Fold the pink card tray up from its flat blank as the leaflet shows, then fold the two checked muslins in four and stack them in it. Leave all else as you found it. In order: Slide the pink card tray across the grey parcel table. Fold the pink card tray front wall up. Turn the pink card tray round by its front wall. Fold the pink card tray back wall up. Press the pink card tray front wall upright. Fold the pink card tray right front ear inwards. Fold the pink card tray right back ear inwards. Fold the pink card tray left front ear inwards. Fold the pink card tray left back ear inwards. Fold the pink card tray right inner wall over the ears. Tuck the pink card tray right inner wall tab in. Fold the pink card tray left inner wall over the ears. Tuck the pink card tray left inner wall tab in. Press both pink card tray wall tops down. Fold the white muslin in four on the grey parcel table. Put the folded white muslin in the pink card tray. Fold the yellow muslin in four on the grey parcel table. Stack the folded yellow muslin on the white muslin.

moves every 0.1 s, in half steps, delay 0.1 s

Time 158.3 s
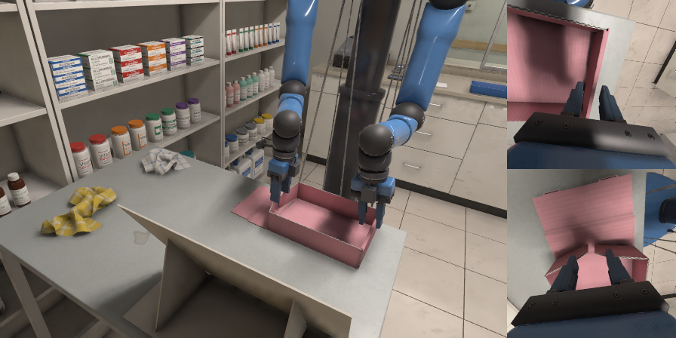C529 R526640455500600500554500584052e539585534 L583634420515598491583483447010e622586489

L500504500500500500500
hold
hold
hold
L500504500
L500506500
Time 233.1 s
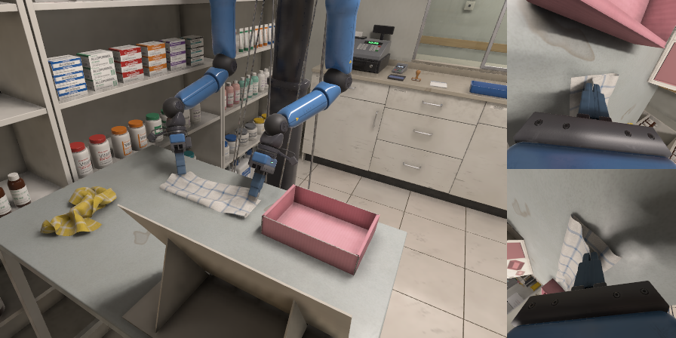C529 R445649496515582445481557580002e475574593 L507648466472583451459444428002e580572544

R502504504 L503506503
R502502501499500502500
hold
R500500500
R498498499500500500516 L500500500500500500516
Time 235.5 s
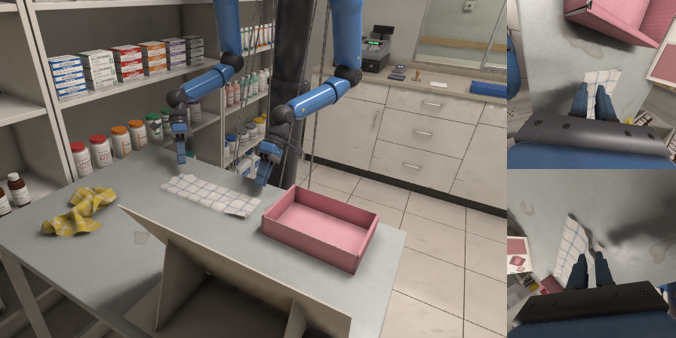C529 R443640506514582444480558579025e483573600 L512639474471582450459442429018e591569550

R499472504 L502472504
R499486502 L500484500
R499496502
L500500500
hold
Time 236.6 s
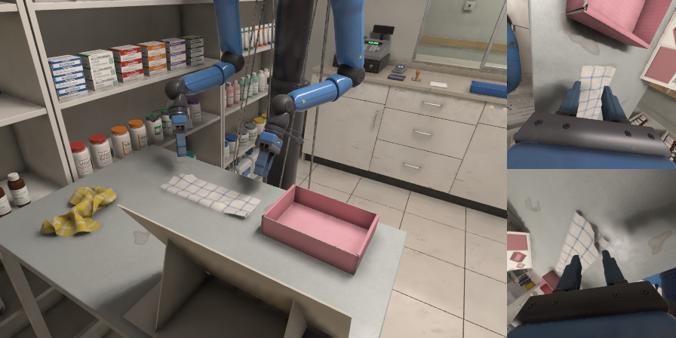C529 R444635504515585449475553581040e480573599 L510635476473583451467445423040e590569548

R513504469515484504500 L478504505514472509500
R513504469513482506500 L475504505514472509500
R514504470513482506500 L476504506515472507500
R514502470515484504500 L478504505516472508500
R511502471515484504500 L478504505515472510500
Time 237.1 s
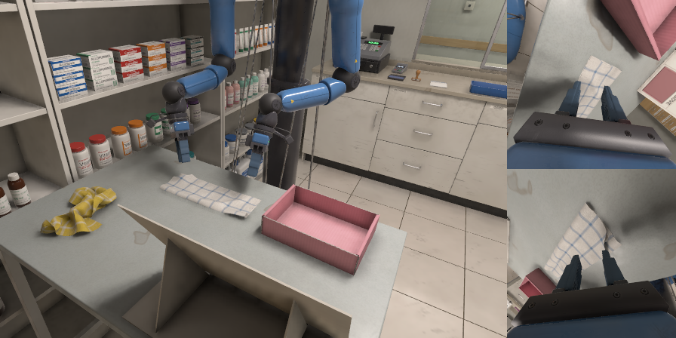C529 R448636495518592464459540582040e472575588 L503636477479588457495455411040e584572542

R511504471513484506500 L476504506514472509500
R514504470513484506500 L475504505514474509500
R514502470515484504500 L476504504514474509500
R513502469515482504500 L476502506514472509500
R513504469513482503500 L476504506516472508500
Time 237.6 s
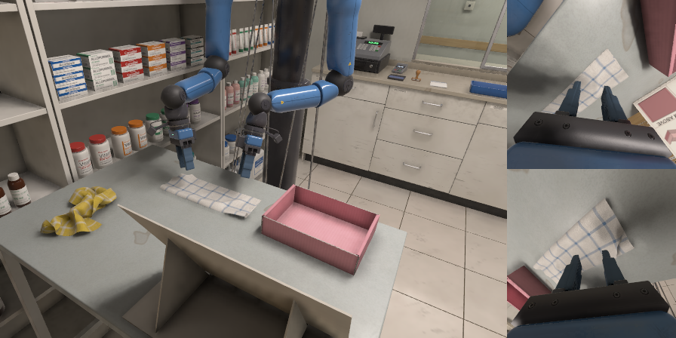C529 R452638486517597482443525578040e467574574 L496637479482592464526469408040e578574537

R514504470513484506500 L476504506516472508500
R514502470513484506500 L478502505514472509500
R511502471515484504500 L478504505514472509500
R513504469515484504500 L476504506514472509500
R514504470513484506500 L476504506514472509500
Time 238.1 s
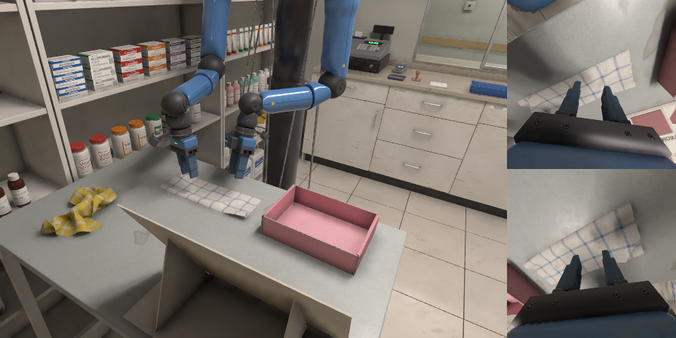C529 R456639477514599497430512570040e464571558 L489638480483595472552485416040e571575534

R514502470513484506503 L475504505515472510503
R513504469513484506500 L478504505515474510500
R513504469513484503500 L478504505514474509500
R515510476512484502500 L478510505511474506500
R517518483509486502500 L476518506507476504500
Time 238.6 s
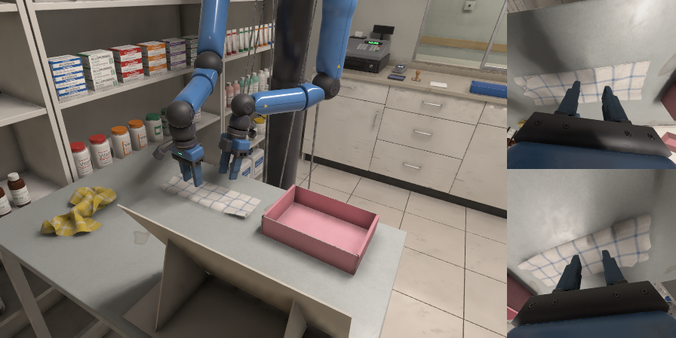C529 R460641470510599510420501560043e464564541 L484640482482596479571498430043e565575531

R517524486506488499500 L476526506504478501500
R519528487505488497500 L478530505504478498500
R517532488504488495500 L479530506503478497500
R516530490503490497500 L479528503501480498500
R515524492504492498500 L482524503503484500500
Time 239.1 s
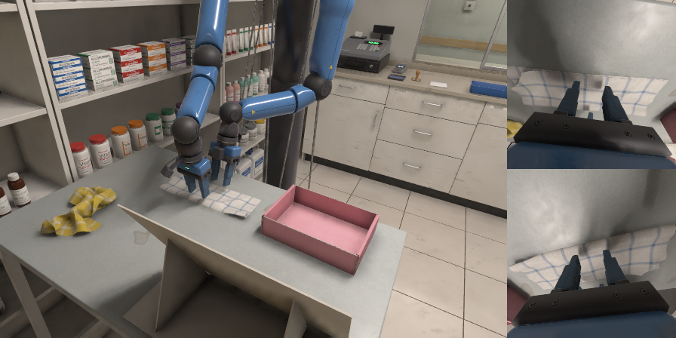C529 R465649467510598517414500551043e465556528 L477648483487597479585500447043e556575527

R511516493501494498500 L489518504503488500500
R505508497500496500500 L495508503500494500500
hold
R502498501500500500497
R500498503500500500496
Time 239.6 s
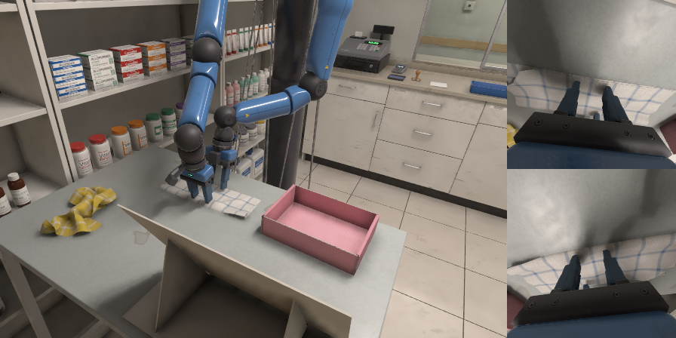C529 R466651466510598518412500548043e465551523 L476651483489597479588500452043e554574526

R500500500500500500509
hold
hold
hold
hold
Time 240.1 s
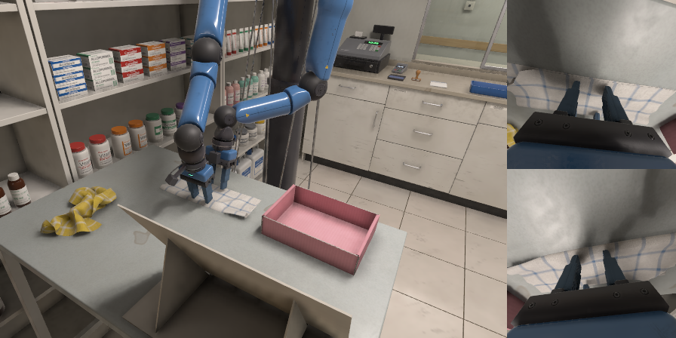C529 R466651466510598518412500548042e465551523 L476651483488597479587500452043e554574526

hold
L500500500
R500504500 L498504499
R500506500 L498506499
R502504501 L500504497
R500506503500500500493 L501502498500500500494
R500506503
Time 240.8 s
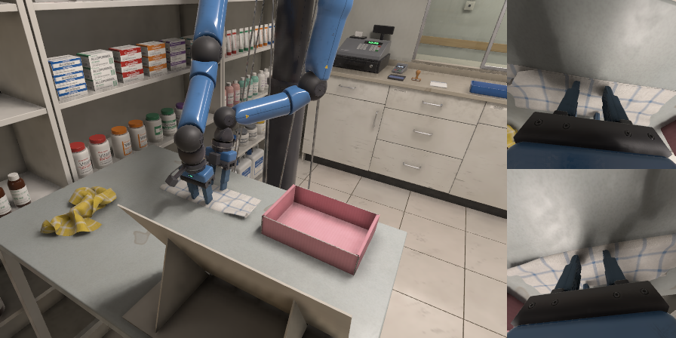C529 R466653466510598518412500548042e465550521 L475652483488597479587500452043e553574526

R502504501
R502506501500500500504 L500502500
R500508503
R499506504 L498504499
R499506504500500500494 L497506497500500500494
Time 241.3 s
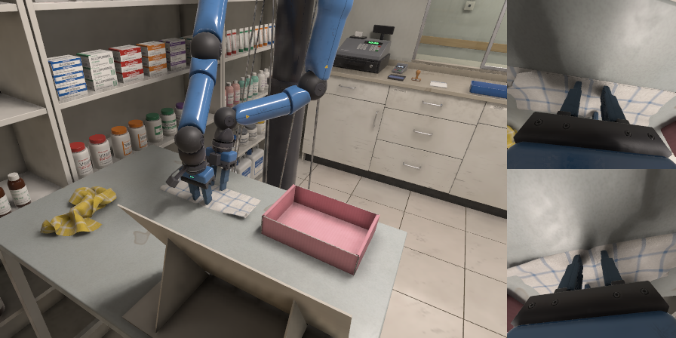C529 R466653466510598518412500548035e465547519 L476652483488597479587500452037e553574526

L497506497
R500504503 L500506497
hold
R500506503501500498495 L500506497500500500493
hold
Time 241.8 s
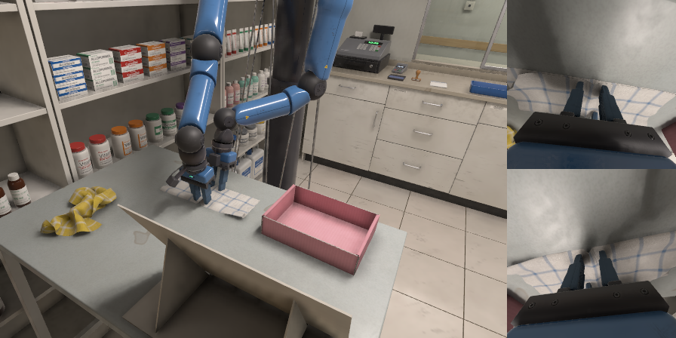C529 R467653466510598518412500548025e465548520 L475653483488597479587500451025e553574525

L501506498
hold
R499504504500500500493 L501506498500500500494
hold
R500506503
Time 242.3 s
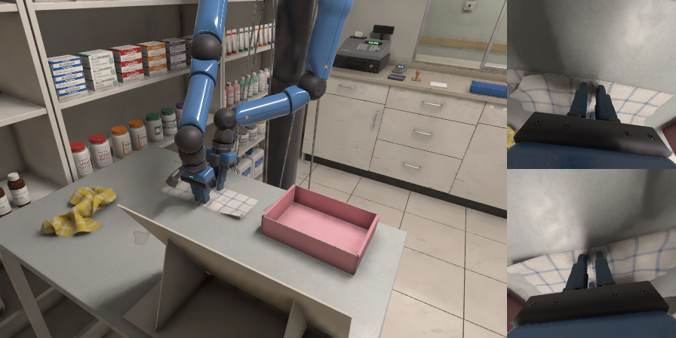C529 R466653466510598517412500548018e465550521 L475653483488597479587500451019e553574525

R500506503503500500500
R500506503503500500495 L500506500500500500494
R500504503
L501508498
R497504503
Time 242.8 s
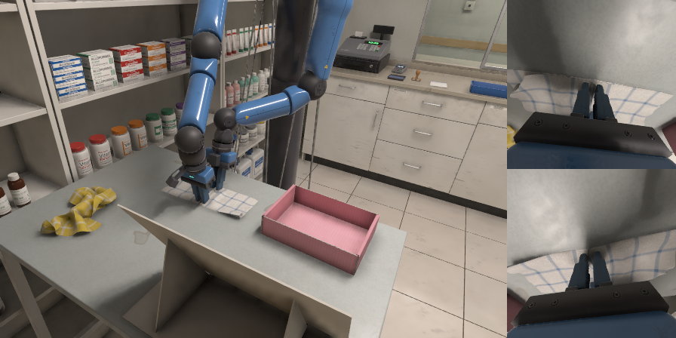C529 R467653466510598518412500548013e465548519 L475653483488597479587500451013e553574525

R497504503500500500493 L501506498501500498493
R500504503500500500493 L501506498501500498493
R500504503
R500506503
hold
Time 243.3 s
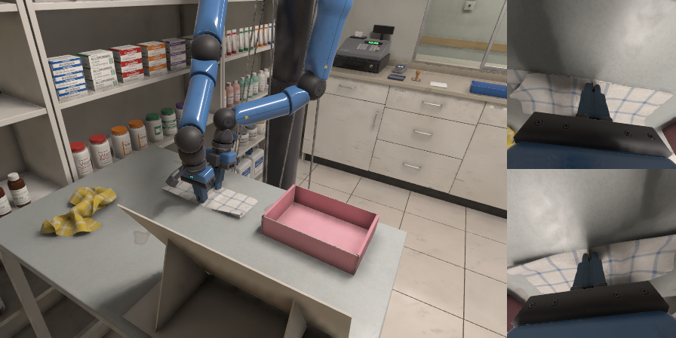C529 R466653466510598518412500548004e465548520 L475653483489597479587500451004e553574525

R500504503
hold
hold
hold
R500506503
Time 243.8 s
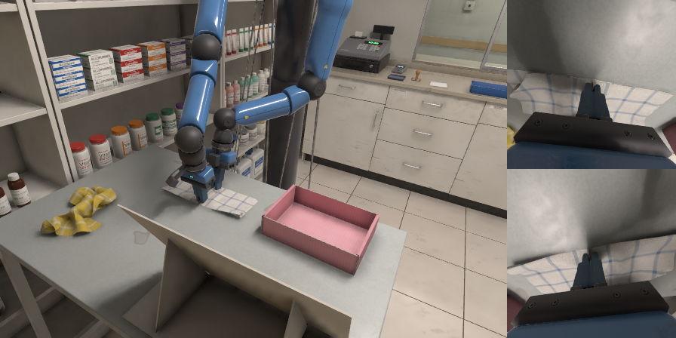C529 R466653466510598518412500548004e465548520 L475653483489597479587500451004e553574525

hold
hold
R500504503
L501508498
hold
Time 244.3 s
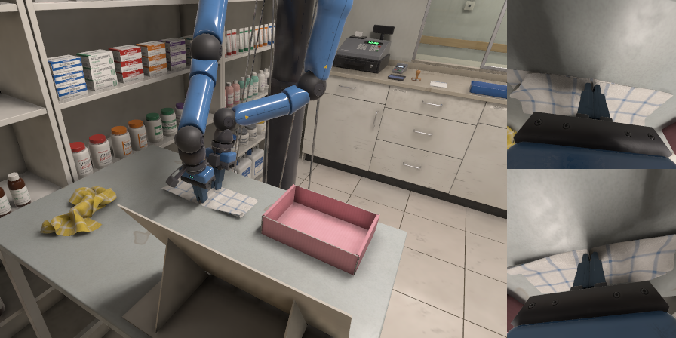C529 R466653466510598518412500548004e465549520 L475653483489597479587500451004e553574525

L501506498
R500506503
hold
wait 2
R500504503
hold
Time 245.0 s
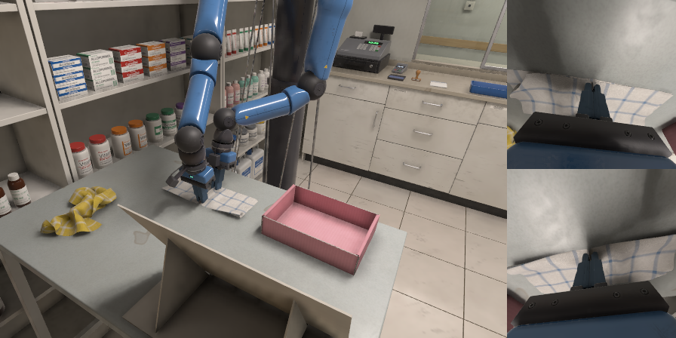C529 R466653466510598518412500548004e465548520 L475653483489597479587500451004e553574525

hold
R500506503
hold
hold
hold
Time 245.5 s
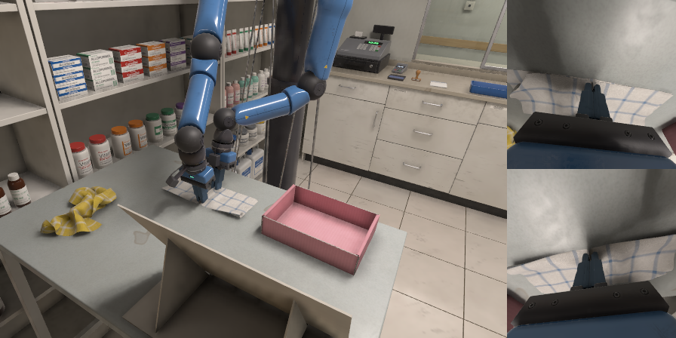C529 R466653466510598518412500548004e465548519 L475653483489597479587500451004e553574525

hold
R500504503 L501508498
hold
L500506500
R500506503
hold
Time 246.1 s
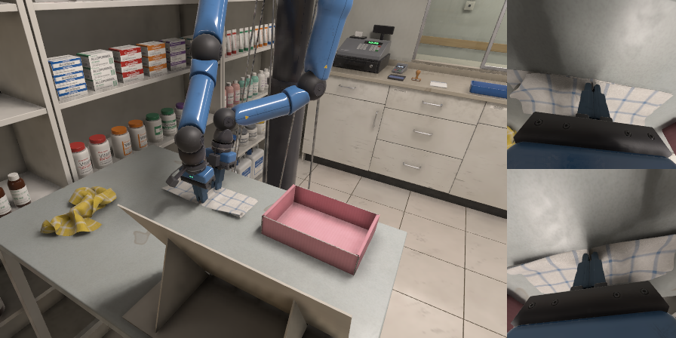C529 R466653466510598518412500548004e465548519 L475653483489597479587500451004e553574525

hold
hold
L501508498
R500504503
L501506498
hold
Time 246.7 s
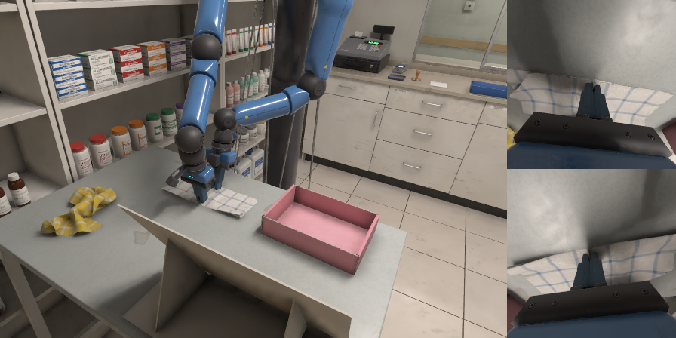C529 R466653466510598518412500548004e465548520 L475653483489597479587500451004e553574525

R500506503
hold
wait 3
L501508498
R500504503
hold
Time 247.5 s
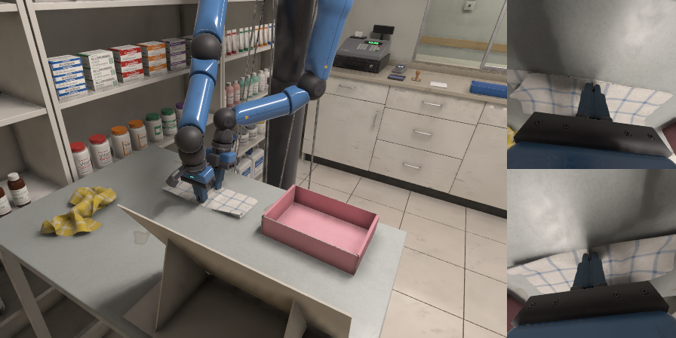C529 R466653466510598518412500548004e465548520 L475653483489597479587500451004e553574525

R500506503 L501506498
hold
hold
hold
hold
hold
L501508498
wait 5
L501506498
R500502503 L501502498
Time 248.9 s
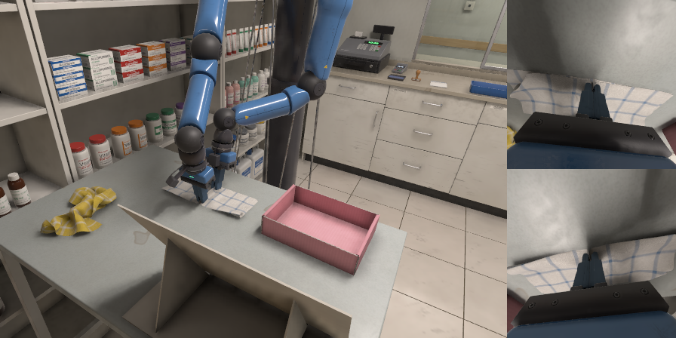C529 R466653466510598518412500548004e465548519 L475653483489597479587500451004e553574525

R500496503 L501498498
R500488503 L500490500500500500495
R500480503500500500495 L500482500
R500478503 L502478501
R502478501 L502478501
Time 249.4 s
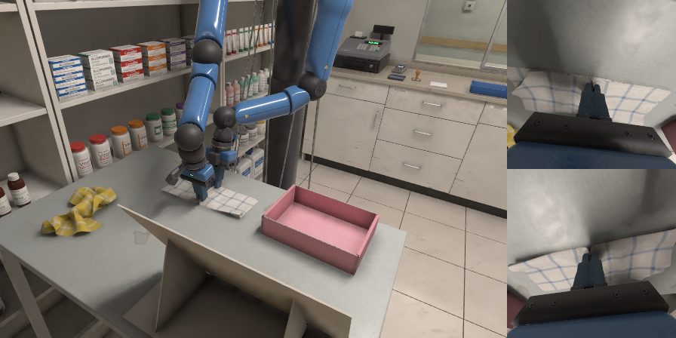C529 R466650466510598518412500548003e466554526 L475650483489597479587500451003e554574526

R500486500 L502486501
hold
hold
hold
hold
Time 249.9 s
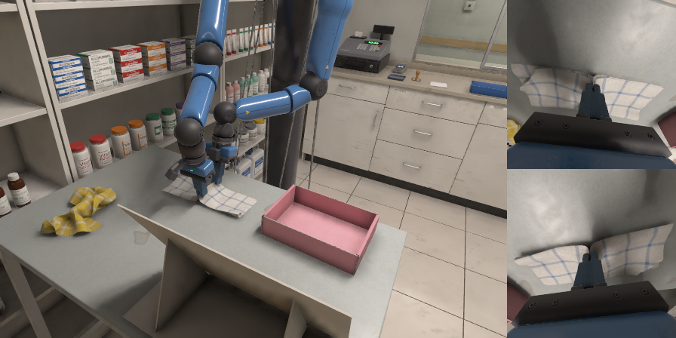C529 R466648466510598518412500548002e466555528 L475647483489597479587500451002e554574526

hold
R502492501 L499492502
R500482500 L499482502499500502500
R499474502498500499500 L502474501
R500466500 L502468501500500503500
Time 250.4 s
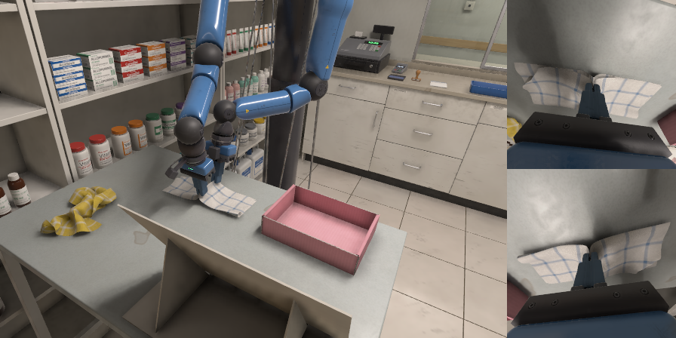C529 R466644466510598517412501548002e466558530 L475644483488597479587500451002e555575526

R502464501498500499500 L502464501
R500464500497500497500 L502464501500498503500
R499470502 L502470501
R500478500 L500480500499500502500
L500490500
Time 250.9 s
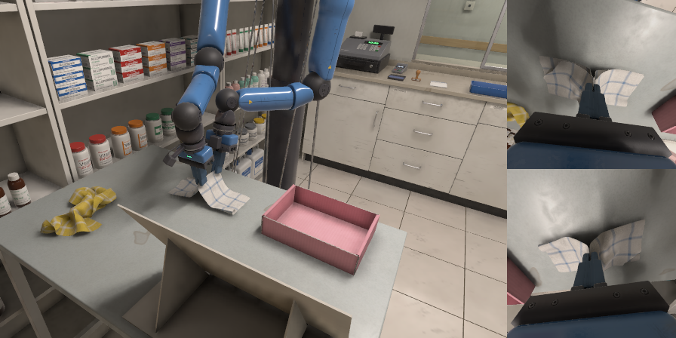C529 R466636466512598515413503548002e466561535 L476636483486597479588502452002e557575527

hold
hold
hold
R499488502497500500500 L500488503
R500476503496500499500 L502476504500502503500
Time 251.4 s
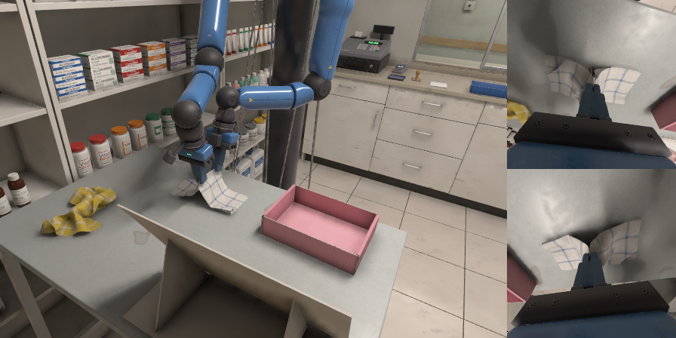C529 R466634466512598515412503548002e466561536 L476634483485597478588503452002e558575527

R501464506496502499500 L503466505499502504500
R499454510494502501500 L502456507498502506500
R499452510493502499500 L502452507496502507500
R501454511494504498500 L502454510498502506500
R502464523496504499500 L505464522497502503500
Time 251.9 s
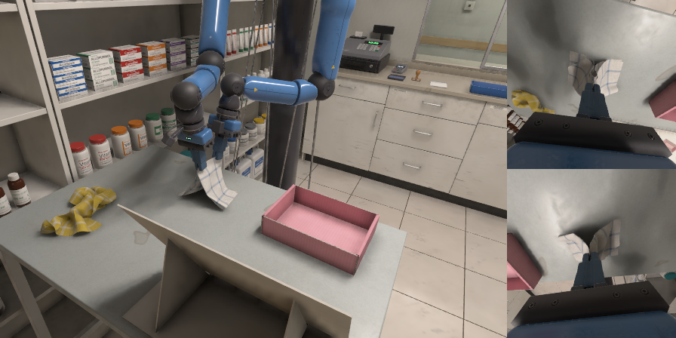C529 R466622469513599509414507550002e466565543 L476622485479595477586507450002e562575529

R503476537497502500500 L507476535497502503500
R505480544499504502500 L508482540499502502500
R507480545499504502500 L508480543499504502500
R507482542497502500500 L508480543499504502500
R506482539497502500500 L508482540499502502500
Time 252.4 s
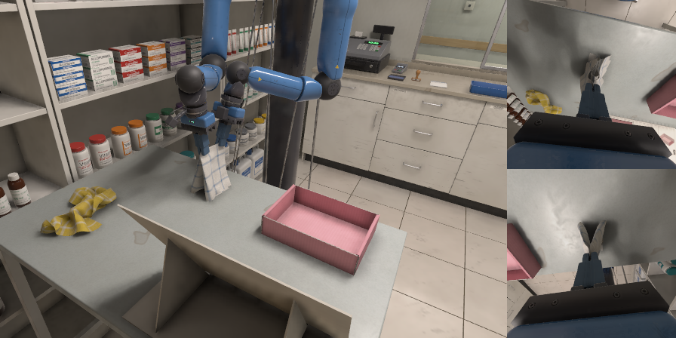C529 R468616481513599505415508553002e467570555 L478616497477594475585507447002e568575531

R504486532 L506486531499502502500
R504490524500502500500 L503490521
L501494511
R500500503
L500500500
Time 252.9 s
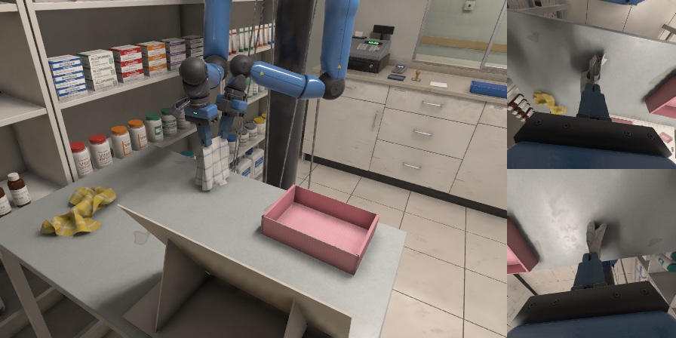C529 R468614485513599505416508554002e468572560 L479614501476594475584507447002e570575531

hold
hold
hold
hold
hold
hold
